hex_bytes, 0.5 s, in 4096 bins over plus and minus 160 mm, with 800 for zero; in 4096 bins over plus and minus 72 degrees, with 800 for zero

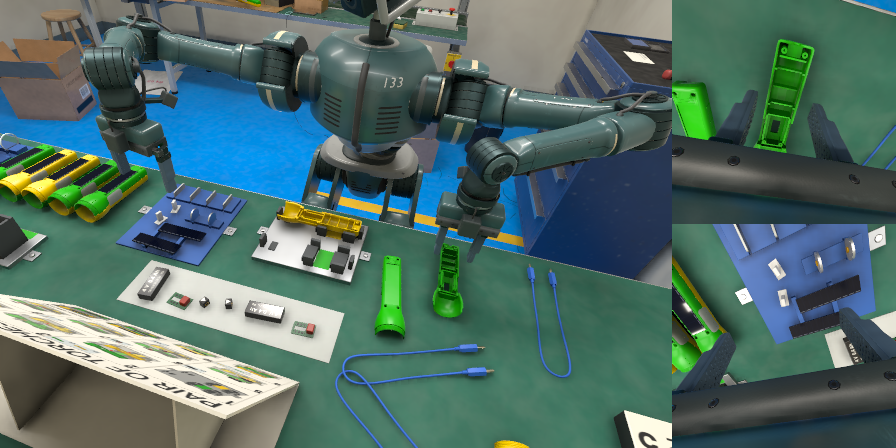R -347 441 598, -1 100 1, 91 1 -42, 110. L 269 517 502, -1 100 -2, 96 0 -28, 54. Base. Camera 571, 4 67 74, 100 -6 0

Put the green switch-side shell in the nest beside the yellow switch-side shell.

8008008008008008000008338049887FB7CB7F7823800800800
